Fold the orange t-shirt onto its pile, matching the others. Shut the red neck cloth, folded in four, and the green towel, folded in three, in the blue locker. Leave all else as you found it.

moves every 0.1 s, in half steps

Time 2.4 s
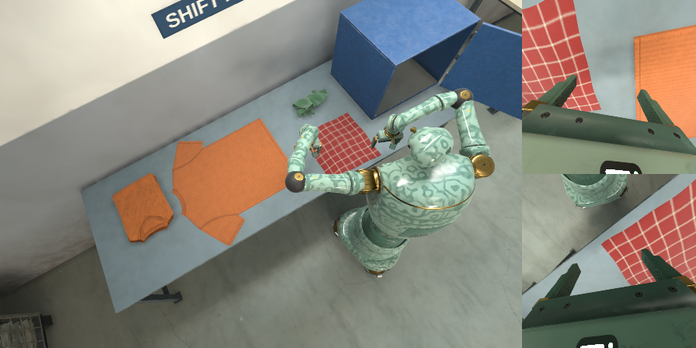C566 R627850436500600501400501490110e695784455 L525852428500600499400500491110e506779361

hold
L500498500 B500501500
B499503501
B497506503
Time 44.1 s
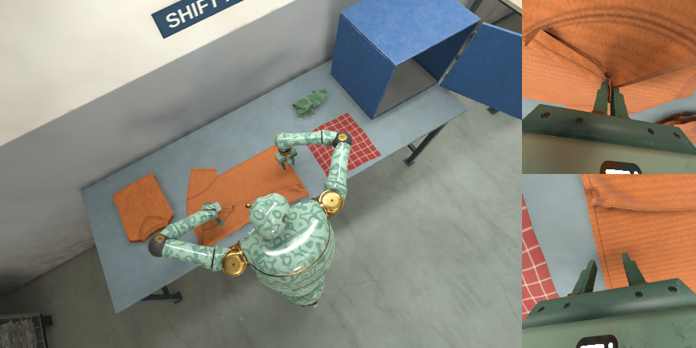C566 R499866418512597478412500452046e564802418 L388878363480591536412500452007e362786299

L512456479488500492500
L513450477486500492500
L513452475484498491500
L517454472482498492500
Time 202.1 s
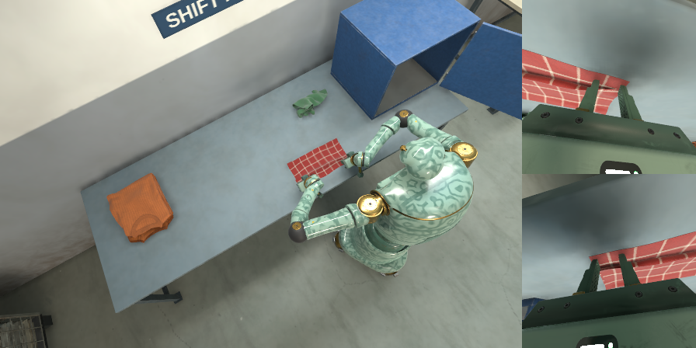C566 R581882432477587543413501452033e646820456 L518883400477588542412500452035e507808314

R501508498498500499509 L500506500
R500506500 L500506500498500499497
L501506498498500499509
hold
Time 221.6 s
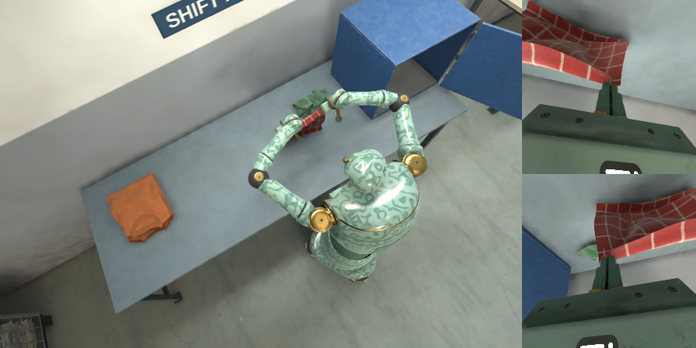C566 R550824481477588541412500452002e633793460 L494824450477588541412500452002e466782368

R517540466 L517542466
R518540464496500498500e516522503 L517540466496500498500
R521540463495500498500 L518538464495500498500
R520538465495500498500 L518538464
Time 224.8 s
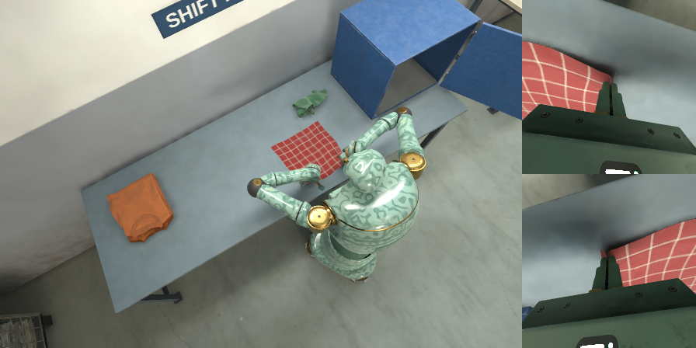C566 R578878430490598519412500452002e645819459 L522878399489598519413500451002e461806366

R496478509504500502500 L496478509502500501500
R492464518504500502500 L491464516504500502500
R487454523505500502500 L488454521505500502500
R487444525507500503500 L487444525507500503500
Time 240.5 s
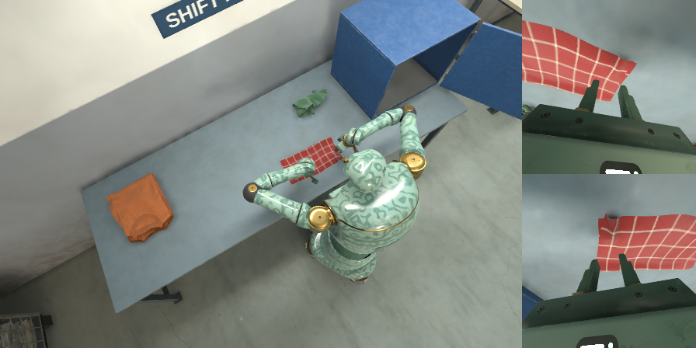C566 R570865444477595523429500430036e649816459 L512865407483594528414500449036e458800359

R492498523502466501500 L521500507500492500500
R493498521502466501500 L521500507500492500500
R494500519502466501500 L523500508500492500500
R494498519501466503500 L525498509500492500500
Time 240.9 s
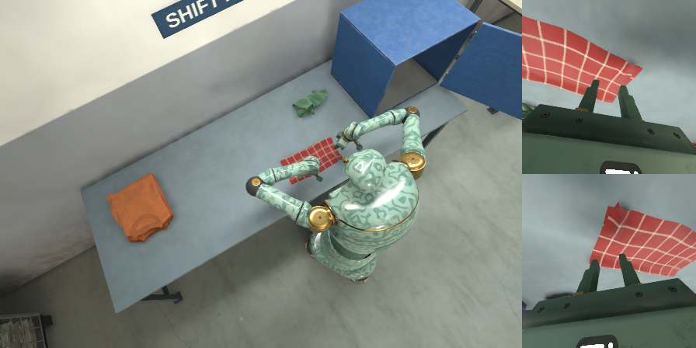C566 R568865449472594517449500414036e654818458 L517865409481594527418500443036e462799366

R492500518499466502500 L526498512500492500500
R492498518500466500500 L526500512500492500500
R495500515502468501500 L526500512500492500500
R495500515502468501500 L526498512502492501500
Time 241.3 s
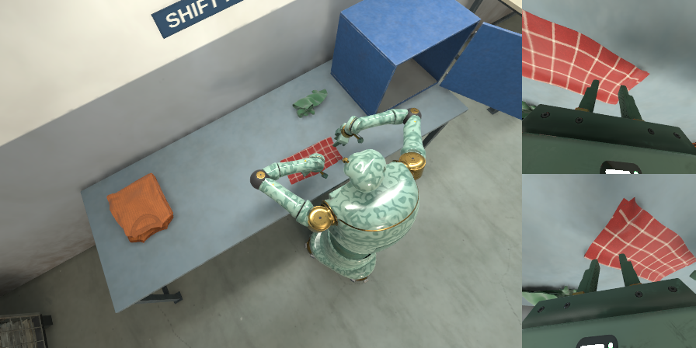C566 R566865452469594510469500405036e656819457 L522865411480594526421500439036e467797373

R495500515502466501500 L528498511502492501500
R492498514501466503497 L529500513500492500497
R494500513499466502500 L529500513500492500500
R494498513500466500500 L529498513500492500500
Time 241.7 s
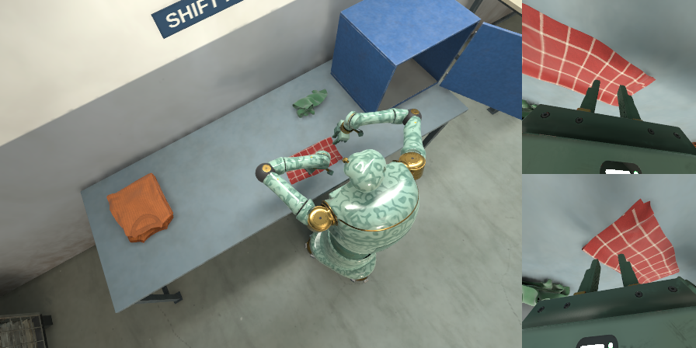C566 R565865456466594500497499400033e656821456 L528865414477594525425500434033e473795380

R494498513502466501500 L529498513500492500500
R494500513502466501500 L531500514500492500500
R495500511500468500500 L531500514500494500500
R495500511500468500500 L532500517502494501500
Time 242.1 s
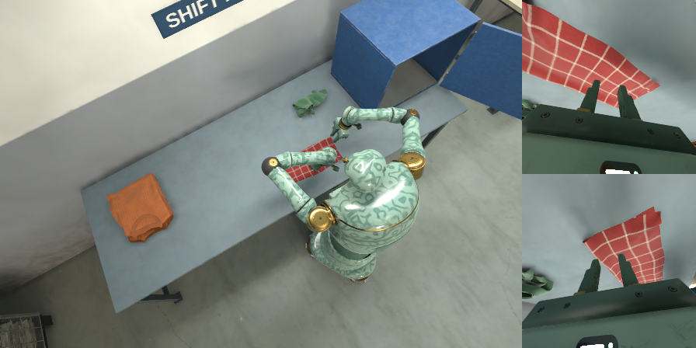C566 R564865459467594492522499402033e654821457 L535865418476594524429499430033e481793387

R495500511502466501500 L530500516503492499500e531502523
R496500509502466501500 L533498515501492498500e534504522
R497500507500468500500e482510501 L533498515500492500500e534500522
R495500506499468502500 L534500517502492501500
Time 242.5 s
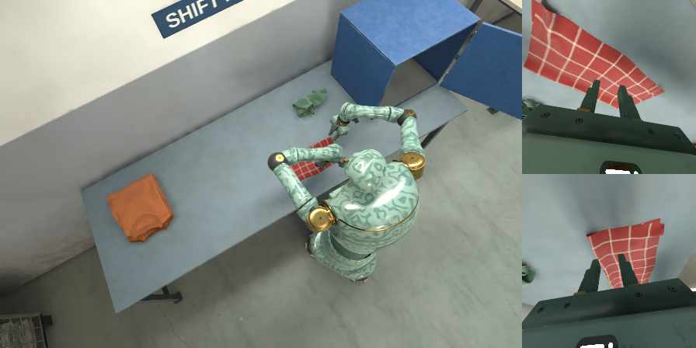C566 R563865461470594484546500411033e650823457 L541865421474594523434500425033e488793392

R495502506498468504500 L537502521502492501500
R494500508496466505500 L540500523503494503500
R495500506496468505500 L546500525503494503500
R494502504496468505500 L551502528503494503500
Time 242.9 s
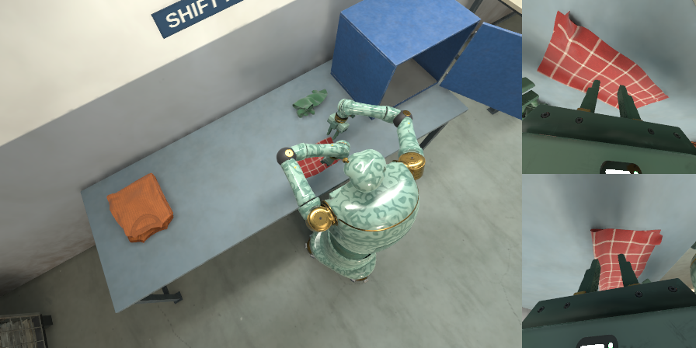C566 R562866462472593474566499425033e646824458 L550866427471593523438500422033e499792397

R494504504496468505500 L553504528503494503500
R496506505494468504500 L550506529503492503500e563510520
R496508505494468504500 L549508529503492503500e561514516
R495510502496466505500 L548510526504494502500e560514514
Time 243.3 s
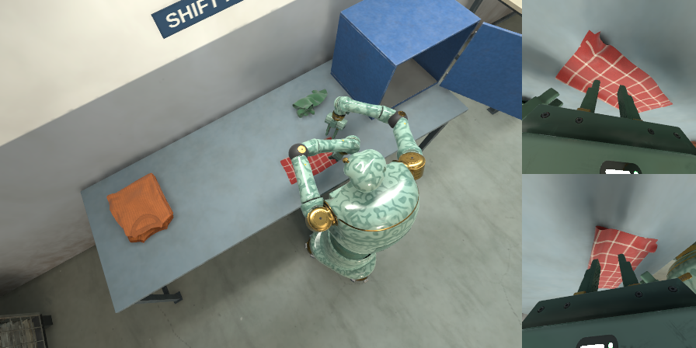C566 R560867463477590464582498444033e641826458 L561867433467592522442499418033e513794402

R497512501496466505500 L540512523505494502500
R498514499496470505500 L531516518505494504500
R499522497497476503500 L522526514503496503500
R499532497498484504500 L514536508502498501500
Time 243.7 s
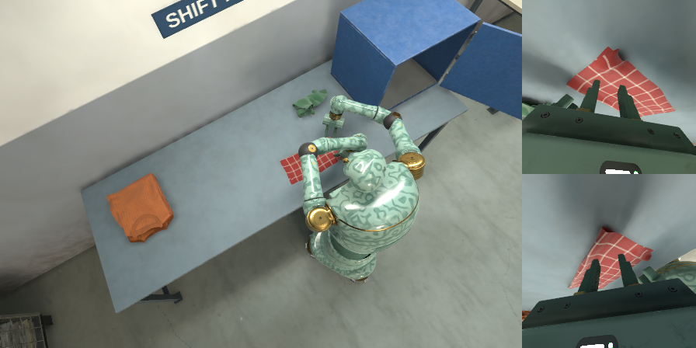C566 R560871463483588456593499464033e635828457 L568871438463590523446499416033e523797403

R499536497499492502500 L506540505
R501534498 L504538502
R501520498 L500522500
hold
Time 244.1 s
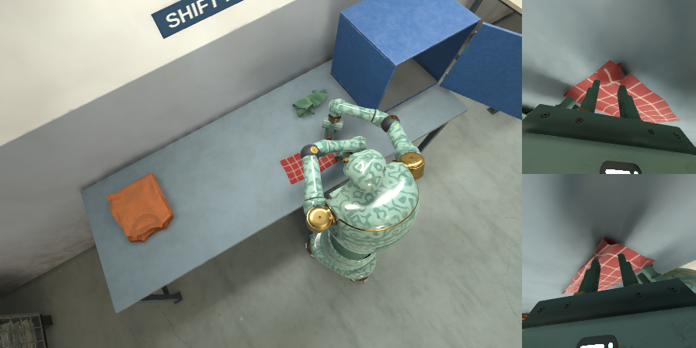C566 R560878463485588455595500467033e634831456 L569879438463590523446500416033e525802404

L501500498
L501500498
R499500497 L500500500500498500500
R499504497 L496504498
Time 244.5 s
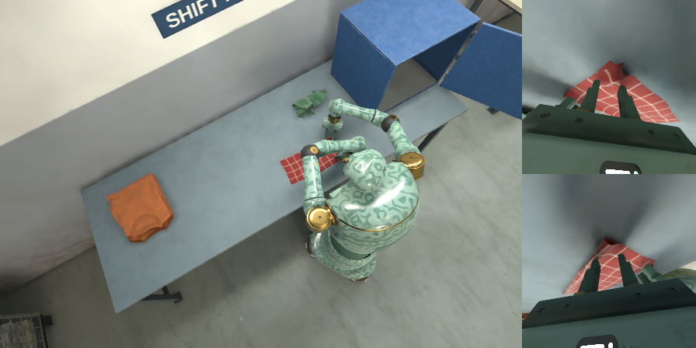C566 R560878463484588455594500467033e634831456 L569879438463590523447500415033e525802404

R500510496 L495508496
R502518496 L495514496
R501524498 L496516498
R500518500 L498514499
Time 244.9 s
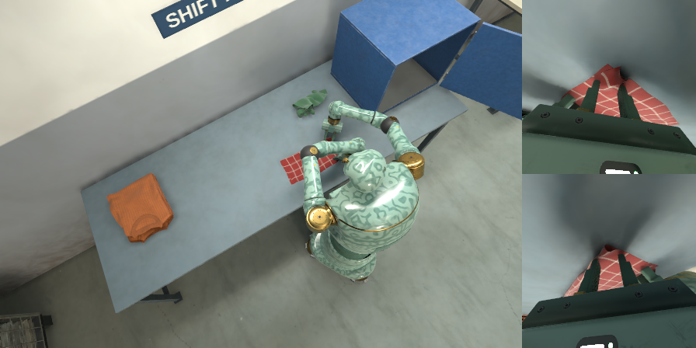C566 R560882463484588455594500467033e634833455 L568882438463590523447500415033e525804404

R500510500 L500506500
R501504498500500500497 L501504498
R501506498
R501506498500500500490
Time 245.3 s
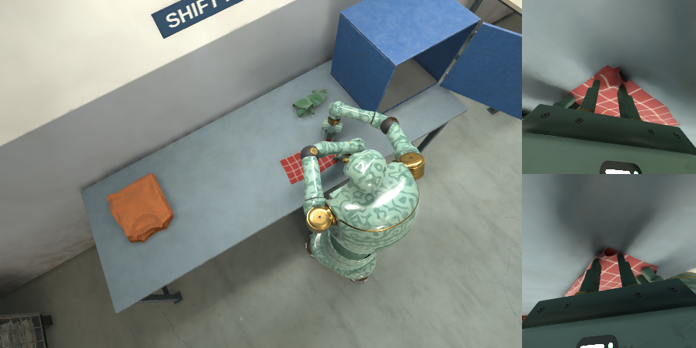C566 R560883463484588454594500467023e633834455 L568882438463590523447500415033e525804404

R500506500500500500497 L500504500500500500495
R500504500
hold
hold
R502506501501500498496 L501504498500500500494
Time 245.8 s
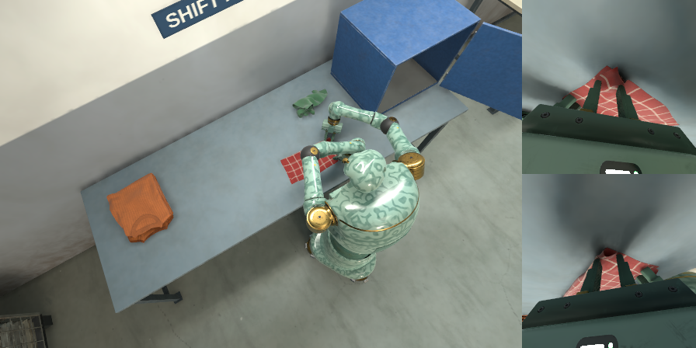C566 R560883463484588454594500467027e633834455 L568882438463590523447500415028e525804404

hold
R501504498502500501500
R500504500502500501497
hold
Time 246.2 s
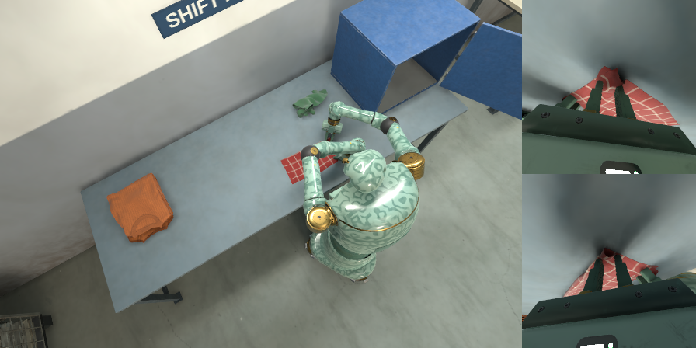C566 R560883462484588455594500467021e633834455 L568882438462590524447500415023e525804404

L501502498
R500506500500500500497 L501504498499500497495
hold
R500504500
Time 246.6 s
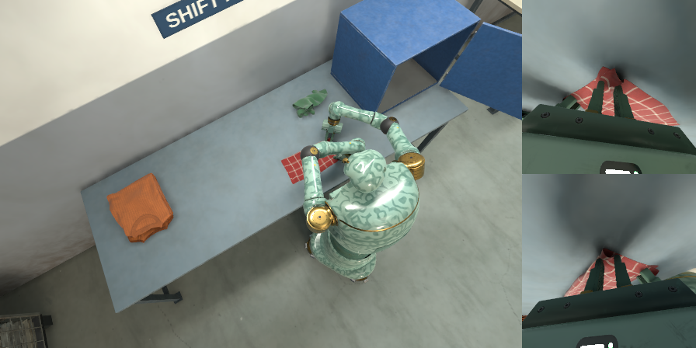C566 R560883462485588454594500467019e633834455 L568882438463590524447500415018e525804404

hold
R500504500502500501495 L500504500500500500496
hold
R502506501500500500495 L501504498500500500495
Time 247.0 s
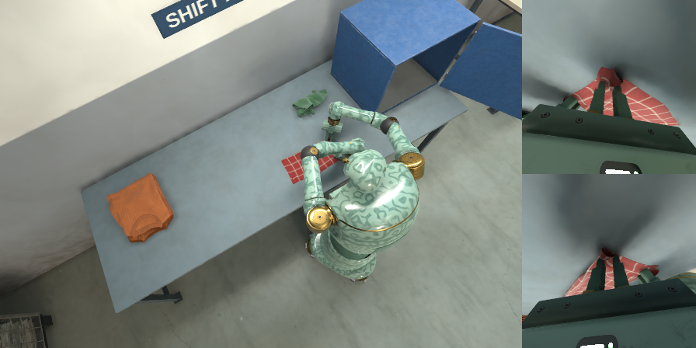C566 R560883462484588455594500467014e633834455 L568882438463590524447501415015e525804404

hold
R500504500500500500497 L501504498498500499497
hold
L501504498498500499495
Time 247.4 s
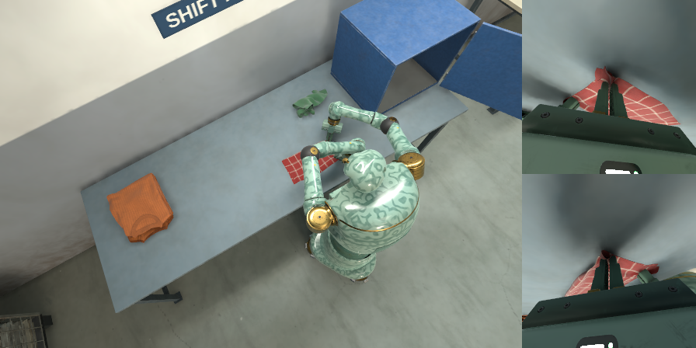C566 R560883462484588454594500467004e633834455 L568882438463590524447500415005e525804404

hold
L501504498
hold
R501506503
hold
hold
R500504500
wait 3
R501506503
hold
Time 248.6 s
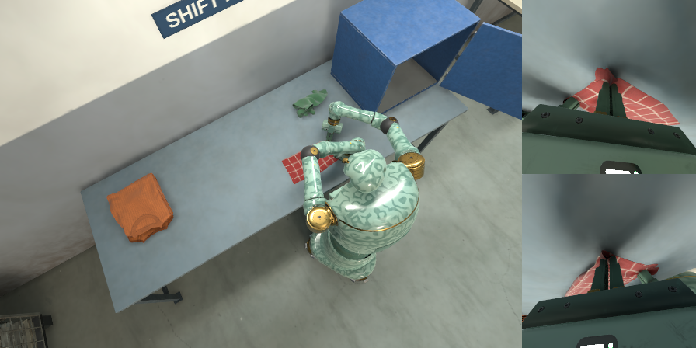C566 R560883462484587454594500467005e633834455 L568882438463590523447500415002e525804404

hold
R500504500 L501506498
hold
hold
R501506503 L501504498
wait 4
R500504500
hold
hold
R501506503
hold
hold
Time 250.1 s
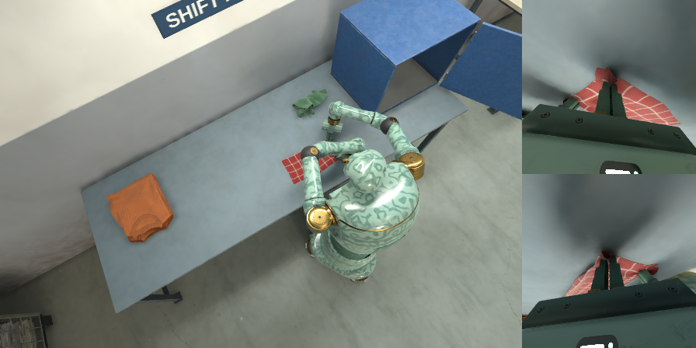C566 R560883462484587454594500467004e633834455 L568882438463590523447500415002e525804404

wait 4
R502504501
L501506498
R499506502503500499495
L502504496
hold
hold
hold
R502504501
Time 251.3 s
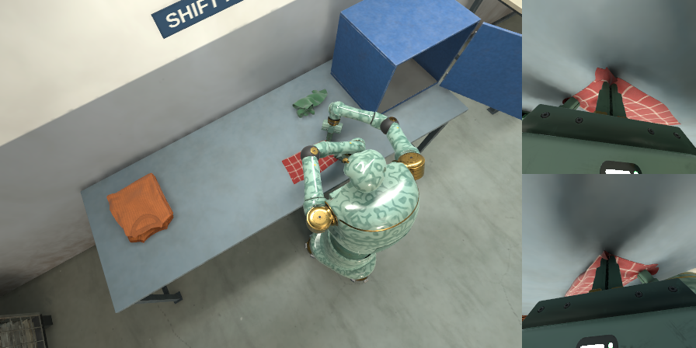C566 R560883462485588455595500467002e633834455 L568882438463590524447500415002e525804404

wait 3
R501506503
hold
hold
R499488502 L498488495498502499500
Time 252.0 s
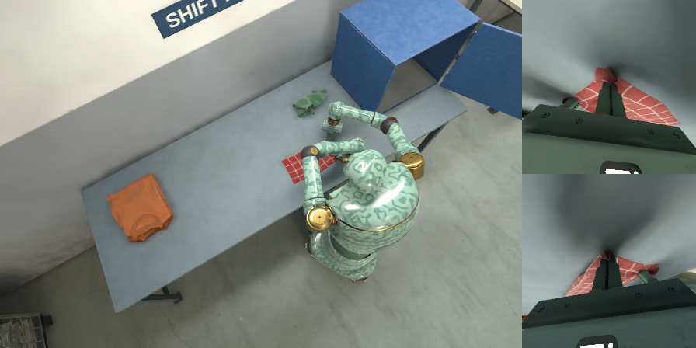C566 R560882462485588454595500467002e633834455 L568882438463590524447500415002e525804404

R497468501 L496470494
R494450499 L493454492498502499500
R491446496 L492448490
R487448494 L490450489
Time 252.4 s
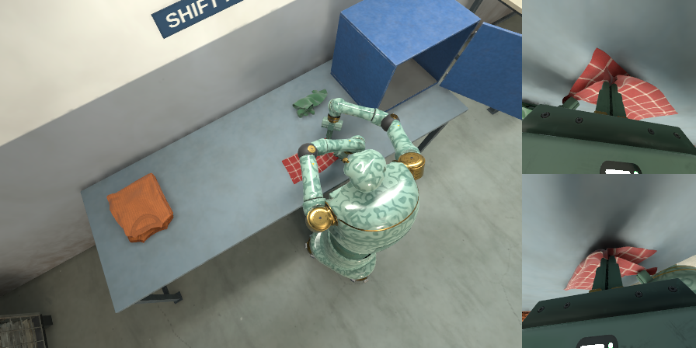C566 R559874462485588455594500467002e633830457 L566874437463590524446500416002e522798403

R487458494 L490458489
R493474497 L495474491
L501488494
R499496502
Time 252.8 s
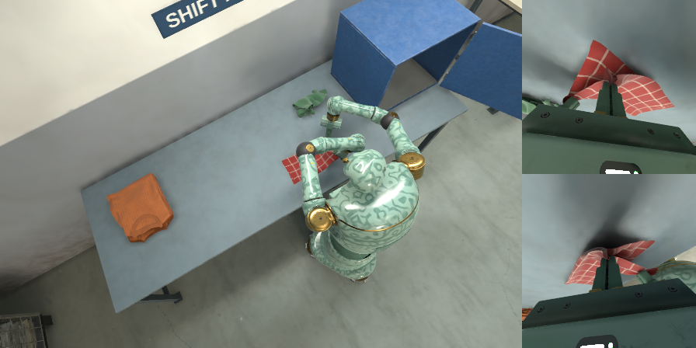C566 R557869461485588455594500467002e632827458 L564869436463590524446500416002e520793403

hold
L502500496
R501500503 L502502496
R506512507 L507518499
R509528509 L513534501
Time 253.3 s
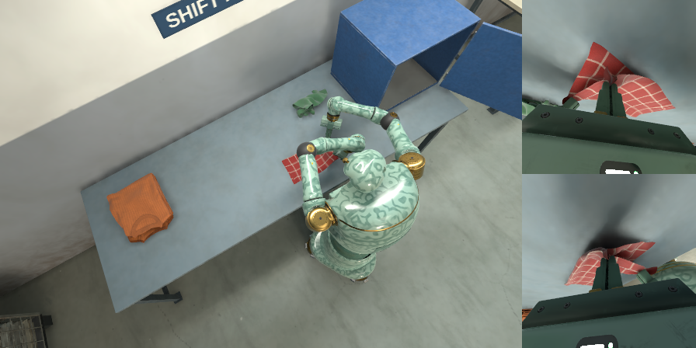C566 R557871461485588455595500467002e632827457 L565871437463590523446500416002e521794403

R511540509502502501500 L516542503
R513544510 L515540500
R513542510 L513532501
R509538509 L508526501
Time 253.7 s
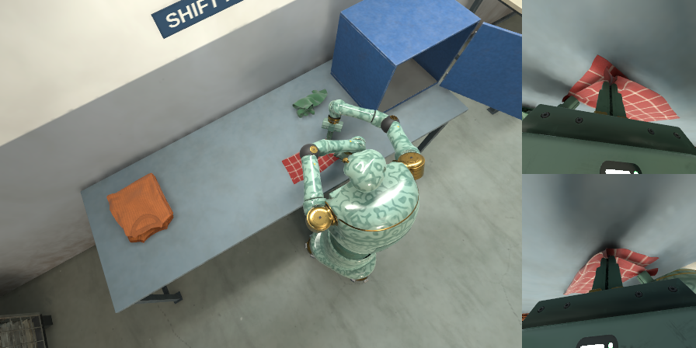C566 R560880463484588454594500467002e634832456 L567879438463590524446500416002e524800404

R506522507
L503504497
hold
hold
L500500500500500500500
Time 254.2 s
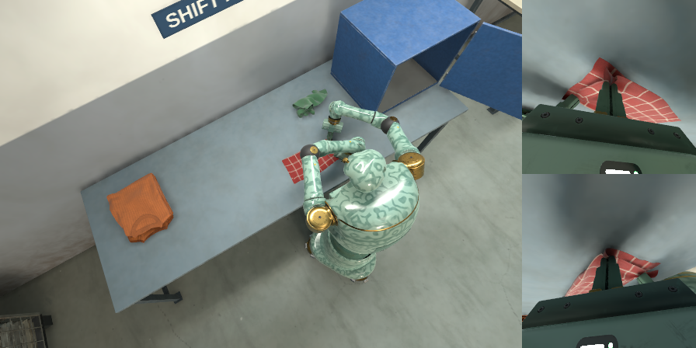C566 R560882463484588455594500467002e634833455 L567880439463590524446500416002e525802404

hold
L502498496
hold
hold
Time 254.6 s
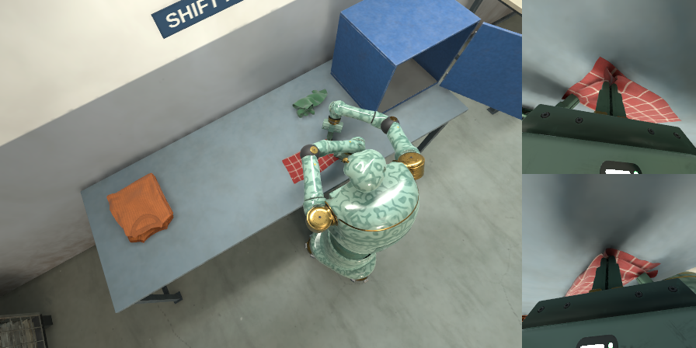C566 R560882463484588455594500467002e634833455 L567880439463590524446500416002e525802404

hold
L502498496498500499510
L502498495498500499506
L504498495498502499510
hold
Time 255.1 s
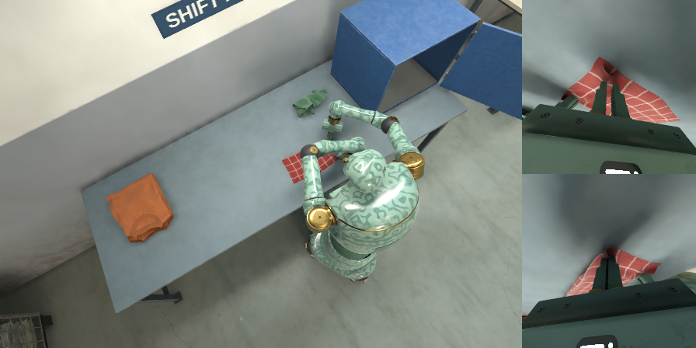C566 R560882464484588455594500467002e634833455 L568880438463590523446500416014e525801404

L500500500498500499512
L501500503
L501498507500500500508
L501498507
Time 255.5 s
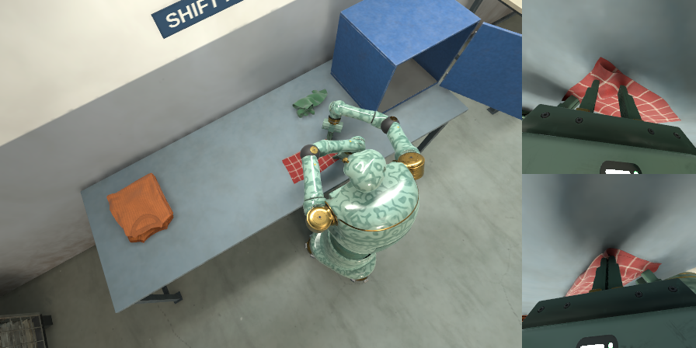C566 R560882464484588455594500467002e634833455 L568880439464590523446499416035e525802404

L501498507
hold
hold
hold
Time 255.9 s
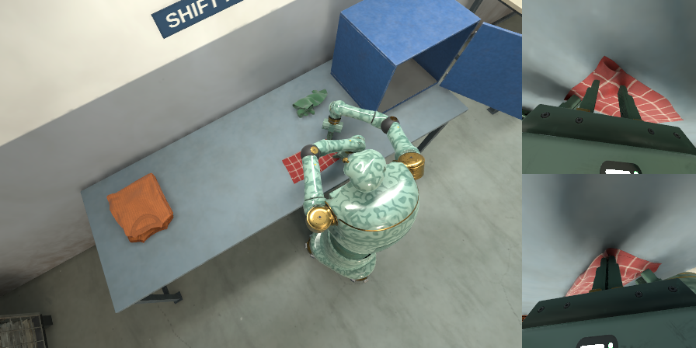C566 R560882464484588455594500467002e634833455 L568880440464590523446499416034e525802404

R502498496 L507500508499498502500
R502498495 L514500517
R503498493 L515502516499498502500e515530500
R503498493 L509504513499496502500e505544498
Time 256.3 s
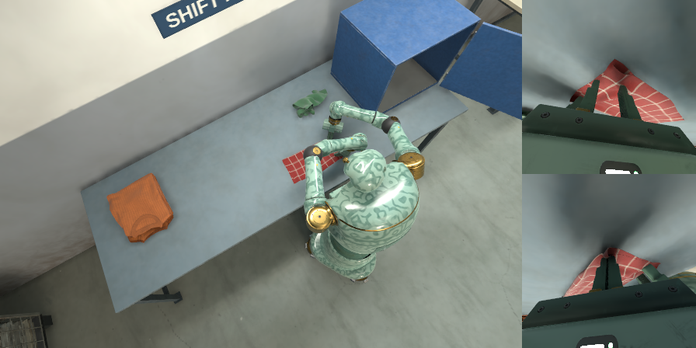C566 R561881463484588455594500467002e635833455 L570880443462590522447498415034e528805404

R502500490 L503510508e503540497
R502500490 L501512503e501526498
hold
L500502500
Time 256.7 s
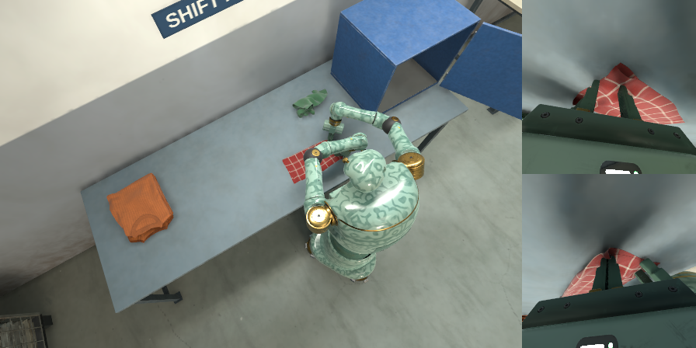C566 R561882461484588455594500467002e636834455 L571882444462590521448498415034e529811404

hold
L501500498
hold
hold
L501500498
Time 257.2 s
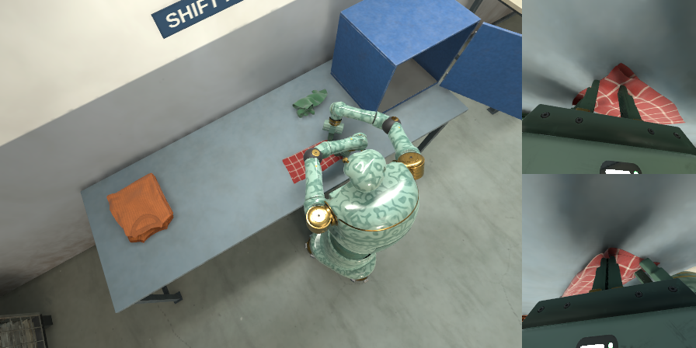C566 R561882461484588455594500467002e636834455 L571882444462590521448498415034e529811404

L501502498
L500504500
L500504500
L500506500
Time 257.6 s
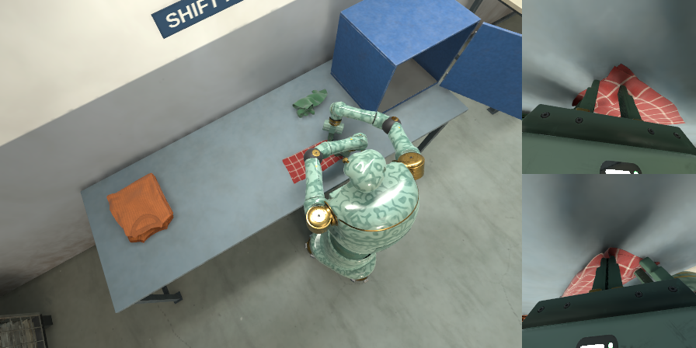C566 R561882461484588455594500467002e636834455 L571883444461590521448498415035e529811403

hold
L500504500
hold
R500498500
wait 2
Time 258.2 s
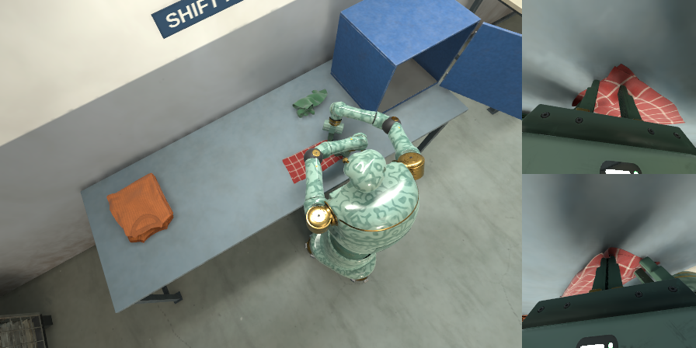C566 R561881461484588455594500467002e636834455 L571883444461590521448497415035e529811403

hold
L498504499500500500500
L498504499497498501500
L498504499495498502500
L498504499495498502500
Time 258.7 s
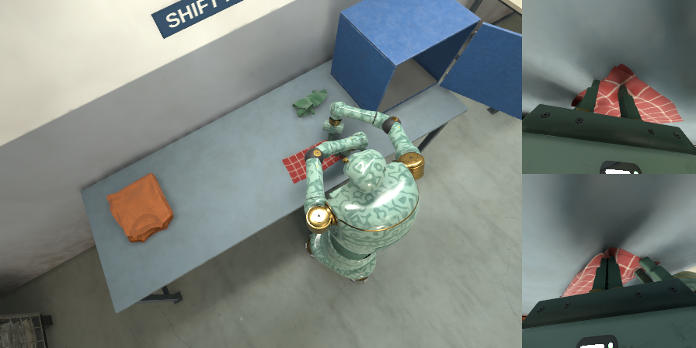C566 R561881461484588455594500467002e636834455 L571883444460590519449495414035e530812403

hold
L498506499497498501500
hold
L498504499
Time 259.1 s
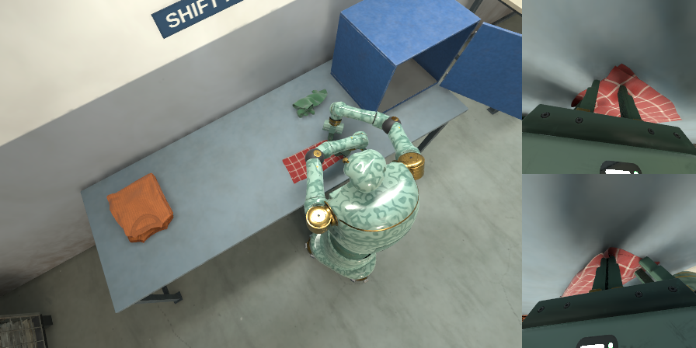C566 R561881461484588455594500467002e636834455 L571882444459590517449494414034e531813403

hold
hold
L496504498500500500497
L497504497
L495504496499500502495
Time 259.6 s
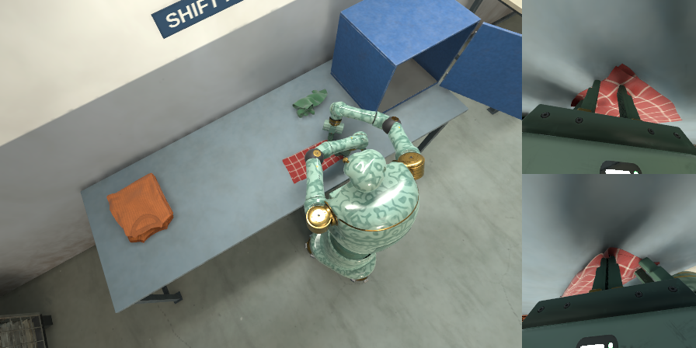C566 R561881461484588455594500467002e636834455 L571882444460590518449494414032e530813403

L494504493
L494504493498500499494
L493504492
L493504492499498502495
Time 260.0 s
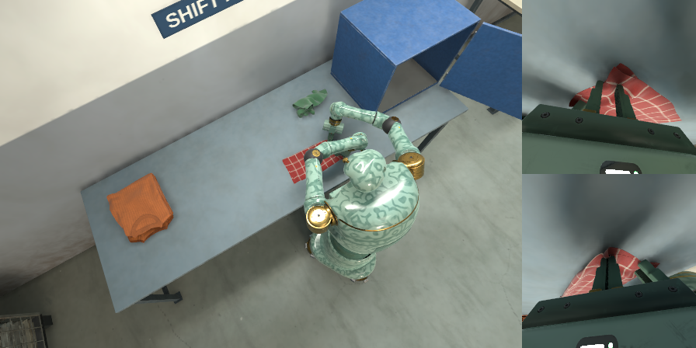C566 R561881461484588455594500467002e636834455 L570883443460590518449494414018e529812403

L494504493499498502500
L496504494497500501495
L496504494
L496504494500500500496
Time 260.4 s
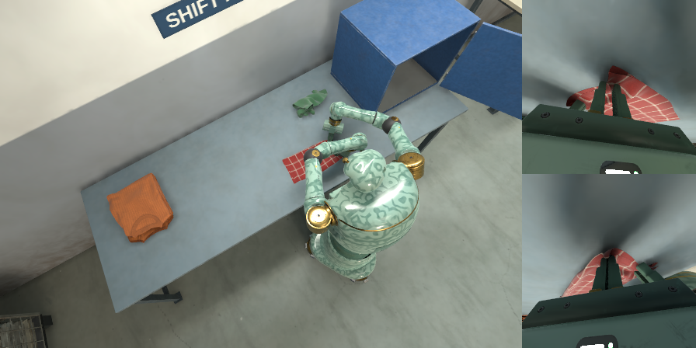C566 R561881461484588455594500467002e636834455 L569883442459590517449493414010e529812403

L497504492
L498504495500500500497
L498504495
L497504492
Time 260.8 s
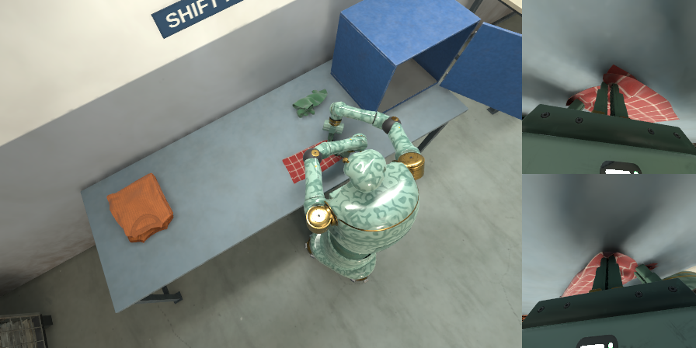C566 R561881461484588455594500467002e636834455 L569882442459589518449494414006e528812403

L497504492
L496504494
L498504495498498499490
hold
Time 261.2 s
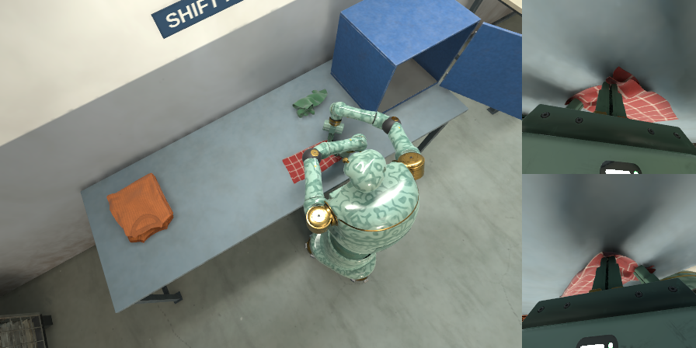C566 R561881461484588455594500467002e636834455 L568882441459589518450494414003e527811403

hold
hold
hold
R498484504 L498486495
R494468504 L494468493
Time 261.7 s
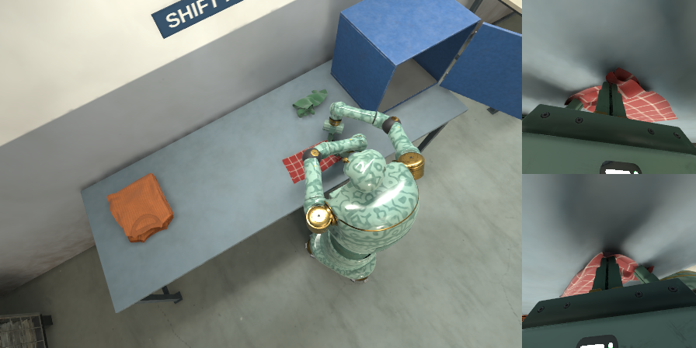C566 R561881461484588455594500467002e636833455 L568881441459589518450494414002e527810404

R490456502 L493454492
R490450498 L492448490498500499500
R490450498 L491450487e489446500
R488456497 L490458489e490448498
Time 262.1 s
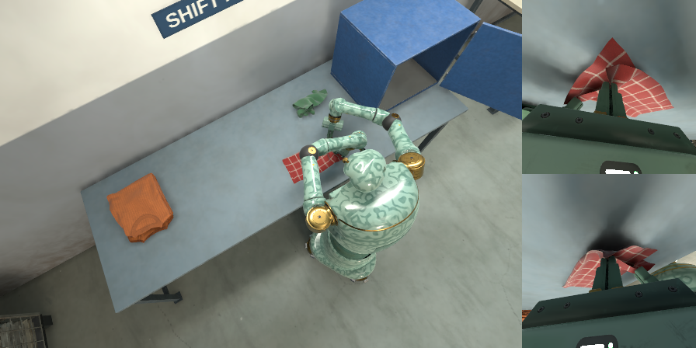C566 R559871460484588455594500467002e634828457 L566872440459590518449494414002e524801404

R492472499 L495474491
hold
hold
hold
